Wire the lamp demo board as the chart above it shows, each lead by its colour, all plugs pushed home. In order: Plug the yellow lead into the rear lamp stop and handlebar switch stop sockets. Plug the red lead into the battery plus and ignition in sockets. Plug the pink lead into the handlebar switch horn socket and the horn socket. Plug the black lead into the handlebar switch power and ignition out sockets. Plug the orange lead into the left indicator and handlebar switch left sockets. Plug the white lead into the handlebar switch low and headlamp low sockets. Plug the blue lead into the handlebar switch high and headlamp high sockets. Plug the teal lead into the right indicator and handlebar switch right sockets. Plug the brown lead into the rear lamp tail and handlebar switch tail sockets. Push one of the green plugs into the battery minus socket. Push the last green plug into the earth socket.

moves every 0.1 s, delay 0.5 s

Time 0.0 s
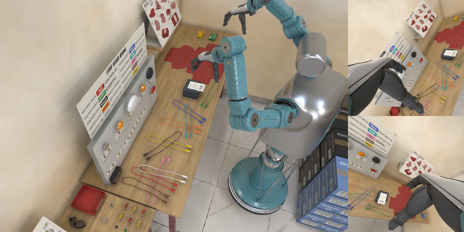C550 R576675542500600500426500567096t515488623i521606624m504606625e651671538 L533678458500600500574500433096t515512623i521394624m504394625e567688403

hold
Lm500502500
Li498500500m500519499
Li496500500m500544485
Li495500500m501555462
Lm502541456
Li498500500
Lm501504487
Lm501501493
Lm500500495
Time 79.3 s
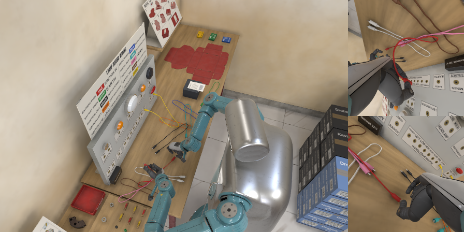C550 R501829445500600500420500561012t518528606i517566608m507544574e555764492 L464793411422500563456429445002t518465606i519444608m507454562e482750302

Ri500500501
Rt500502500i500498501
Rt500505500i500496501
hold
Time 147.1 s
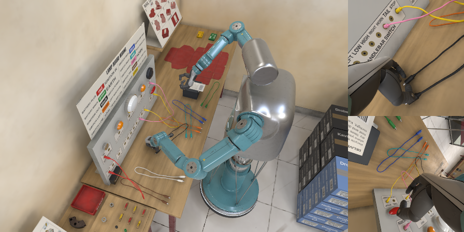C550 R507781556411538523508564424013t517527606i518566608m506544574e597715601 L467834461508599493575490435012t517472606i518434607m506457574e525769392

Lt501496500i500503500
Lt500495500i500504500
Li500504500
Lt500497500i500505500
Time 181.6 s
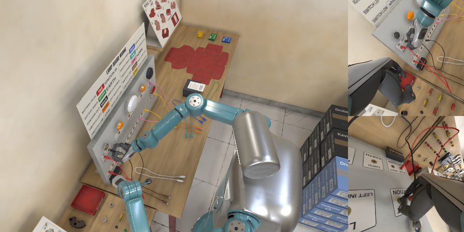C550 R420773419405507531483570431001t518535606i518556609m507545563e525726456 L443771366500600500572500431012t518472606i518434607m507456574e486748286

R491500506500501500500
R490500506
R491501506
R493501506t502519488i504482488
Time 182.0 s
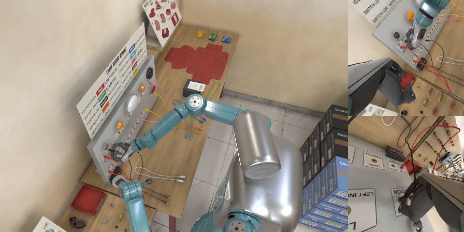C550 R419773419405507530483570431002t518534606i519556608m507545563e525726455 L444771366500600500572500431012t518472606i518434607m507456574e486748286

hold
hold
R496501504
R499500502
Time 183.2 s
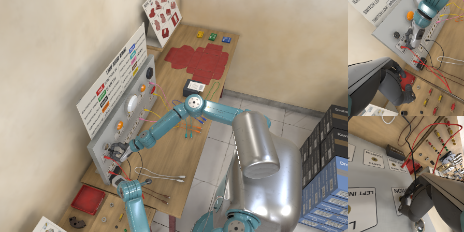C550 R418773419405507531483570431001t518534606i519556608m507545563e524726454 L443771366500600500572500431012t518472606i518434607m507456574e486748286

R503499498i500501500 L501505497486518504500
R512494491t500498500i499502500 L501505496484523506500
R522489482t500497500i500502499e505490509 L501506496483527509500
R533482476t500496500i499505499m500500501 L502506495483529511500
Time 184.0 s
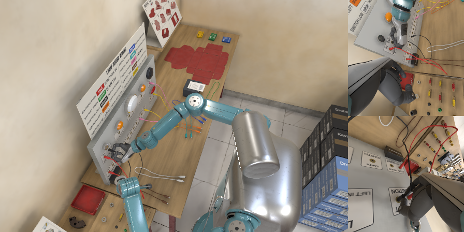C550 R423770415405507531483570431005t518532606i518558608m507545563e526724456 L443774363485596476543485411012t518472606i518434607m507456574e484745289

R539497522495520496500 L502508493489532516500
R537504529493526496500m500500502 L502507493491533517500
R535508532491532495500e502502503 L502507494493534518500
R534509533490537495500m500500501 L502507494494534518500
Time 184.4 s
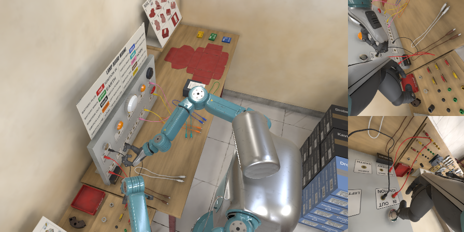C550 R440761409407509537480569431012t517527607i517566608m507543570e529718462 L442777360454583469505467406012t518472606i518434607m507456574e484742286

R534509534489540496500 L501506494496534518500
R534511534487541497500 L501505495497532516500
R533511535487541498500 L501504495499528514500
R534510535487540499500e507509510 L501504496500520510500
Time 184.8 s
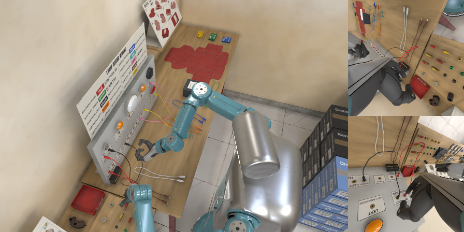C550 R457762421427519565459564435012t517528607i517566608m506543574e532718466 L442779358423563490471452417012t518472606i518434607m507456574e488743276

R534510535487540500500e510502513 L500504497500513506500
R534510535486540502500e513490515 L500501499500506503500
R534510535487539504500e518480519
R535509535487538505500e522474519 L500500500
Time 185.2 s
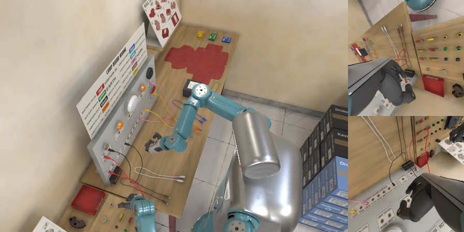C550 R474766437475536590430557457012t517528607i517566608m506544574e532722467 L442781357414543526450439439012t518472606i518434607m507456574e495742265

R535509535487538506500e528480523
R536509535488538508500e533497527
R536510535489538509500e539508529 Le499499500
R535509535490537511500e545509529
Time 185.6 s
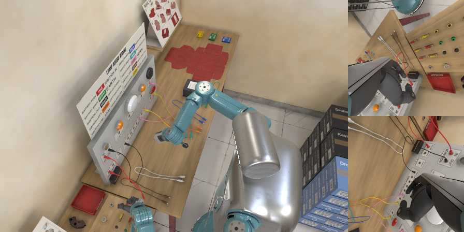C550 R490771451524554581413549493012t517528607i517566608m506544574e538719474 L443781357415538536447436444012t518472606i518434607m507456574e496742262

R536509534491536512500
R536510533492535512500
R535510534494535513500
R535513533496535514500
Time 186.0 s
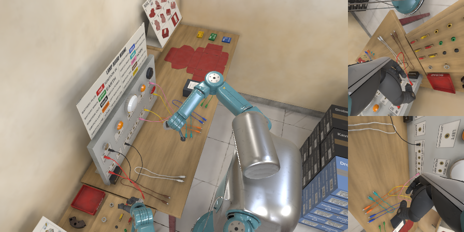C550 R507776465553571546416541534012t517528607i517566608m506544574e553716485 L442782357415539536447436444012t518472606i518434607m507456574e496742262

R535517532497535515500
R532524529498534515500
R529530525500533515500
R524536521502532515500
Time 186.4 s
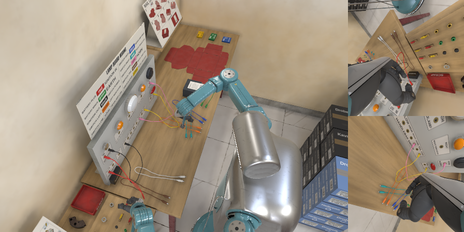C550 R522781478553585507437533570012t517528607i517566608m506544574e575720495 L442781357415539536447436444012t518472606i518434607m507456574e496741262

R520541517503529514500
R516543514504525511500
R514542513504521509500
R512536510503515507500
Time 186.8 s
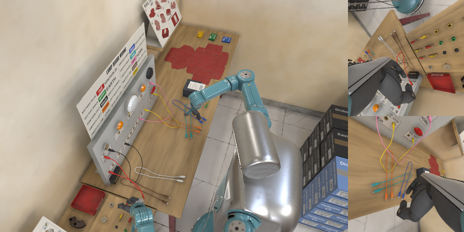C550 R536791490529594482473526593012t517528607i517566608m506544574e597725497 L442781357415538536447436444012t518472606i518434607m507456574e496741262

R510529508503511505500
R507522506502506503500
R504516504501502502500
R502508503
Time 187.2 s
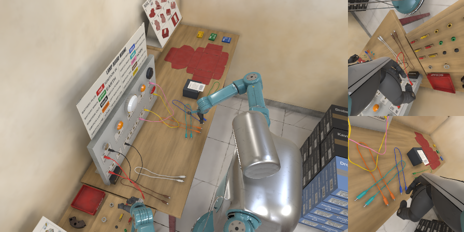C550 R542809497505598480507519598012t517528607i517566608m506544574e604729497 L442781357415539536447436444012t518472606i518434607m507456574e496741262

R501503501
hold
hold
hold
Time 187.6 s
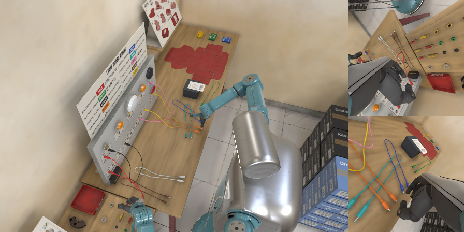C550 R545819500497599483516517597012t517528607i517566608m506544574e604731497 L442781357415539536447436444012t518472606i518434607m507456574e496741262

hold
R500499500
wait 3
R498510500
R496520500501501500500
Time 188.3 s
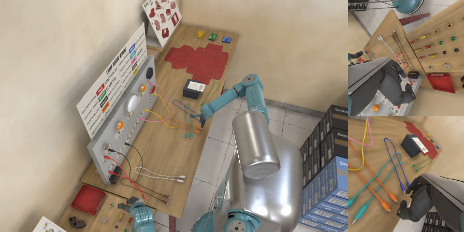C550 R545820500497599483516517597012t517528607i517566608m506544574e604731497 L442781357415539536447436444012t518472606i518434607m507456574e496741262

R496526500502501499500
R497525499e480507501
R499520499502500500500
R499514500
R500508500
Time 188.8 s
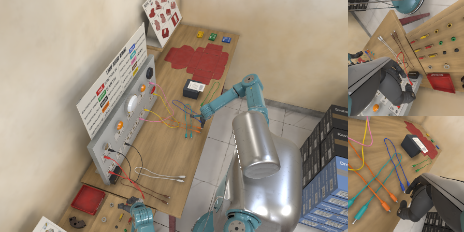C550 R545823500497599483516517597012t517528607i517566608m506544574e601732497 L443781357415538536447436444012t518472606i518434607m507456574e496741262

hold
Rt501500500
hold
hold
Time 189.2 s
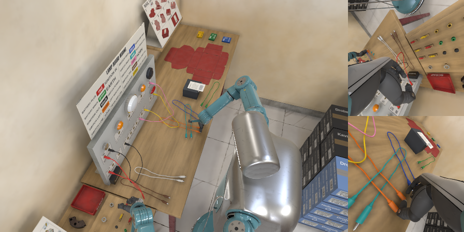C550 R544832500498599486517514598012t517528607i517566608m506544574e594735497 L442781357415539536447436444012t518472606i518434607m507456574e496741262

R500502500
Ri500501500
Rt501505500i501495500
hold
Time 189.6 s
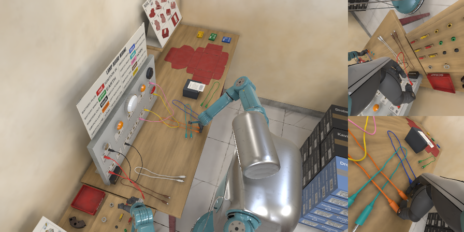C550 R544833500498599486517514598012t517528606i518566608m506544574e594735497 L442781357415538536447436444012t518472606i518434607m507456574e496741262

R499502499
Rt500502500i500496500
Ri500496500
Rt500502500i500496500
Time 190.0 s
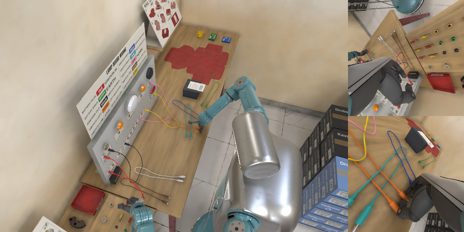C550 R544833500497599486517514598012t517528606i518565607m506544574e594735497 L442781356415538536447436444012t518472606i518434607m507456574e496741262

Rt500503500i500496500
Rt501499500i500500501
Rt501501499i500498499m500500499
Rt501504498i501496498m500500497
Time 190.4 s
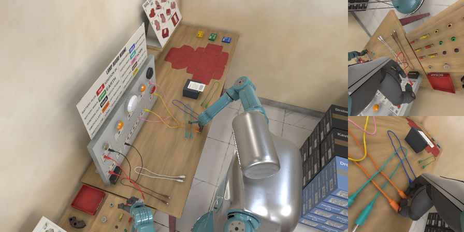C550 R544833500497599486517514598004t517533606i518560607m506544574e594735497 L442781357415538536447436444012t518472606i518434607m507456574e496741262

Rt501507497i501495497
Rm500500497
R500495500t501507497i501494497m500500497
R500486500m500500497
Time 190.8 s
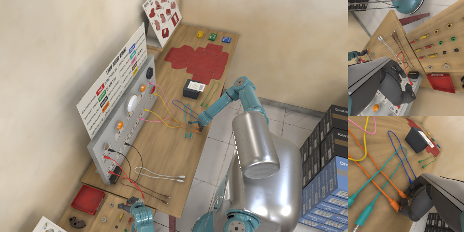C550 R544834500497599486517514598002t517533606i519557608m506544574e594735497 L442781357415538536447436444012t518472606i518434607m507456574e496741262

R498474501500499500500m500500497
R495463503500496500500m500500497
R490453506500488500500
R487445509501479500500m500500497
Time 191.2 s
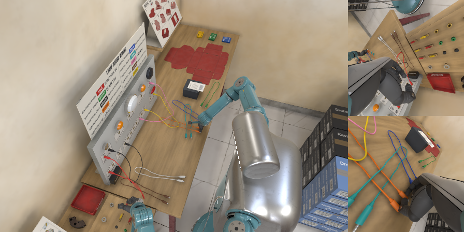C550 R544834500498599486517514598001t518534606i519557607m506544570e594735497 L442781357415538536447436444012t518472606i518434607m507456574e496741262

R483440509502471500500 L504499506
R480439507502464500500 L512498517
R474448498502459500500m500501498 L520497530
R463462483502458501500 L527496540500501500500
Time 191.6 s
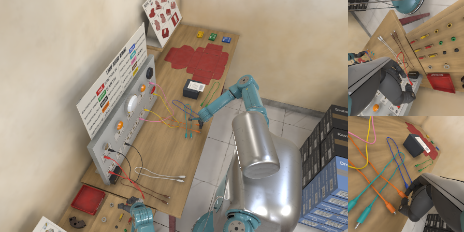C550 R542821501498599486512514598000t518535606i519556607m506544567e602731497 L442781357415538536447436444012t518472606i518434607m507456574e496741262

R455476469502458501500 L531496546501503502500
R453488459502458502500 L533496549502505504500
R456495453501458502500e469498505 L535495550504508506500
R460497449501458502500e468496504 L536494550505510508500
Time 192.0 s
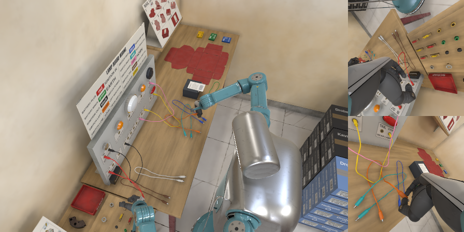C550 R534795504504599489467511594000t518535606i519557607m506544564e612726495 L446781361415538536447436444012t518472606i518434607m507456574e494743267

R463497446500458503500e466496502 L535495549506511509500
R466498443499458503500e463497500 L535496549506512509500
R469497442499458503500 L534495550506512509500
R470497442499458503500 L535495550506512509500
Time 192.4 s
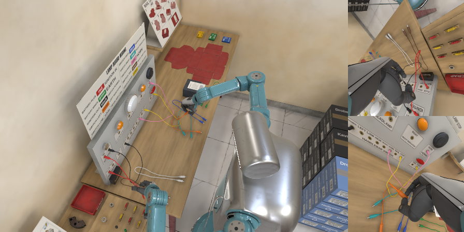C550 R516786490507600496418508556001t518535606i519557607m506545563e602726497 L459779382416534542447435446012t518472606i518434607m507456574e488750282

R471498447499461503500 L534495547506512508500
R471498456499465502500 L530496542505512508500
R474498466498472502500 L524496535505510507500
R479499476499481501500 L519497526504508505500
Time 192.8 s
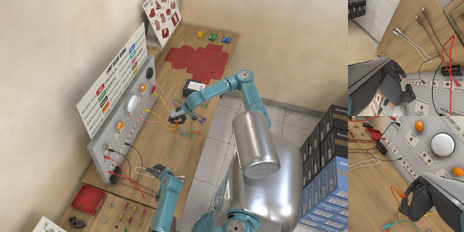C550 R500785466505600500400505497001t518535606i519557607m506545563e585724497 L475776404420519557447432449012t518472606i518434607m507456574e486757300

R486499486499490501500e480499492 L512498516502505503500
R494500494 L505500506
R499500499 L501500501
L500500500
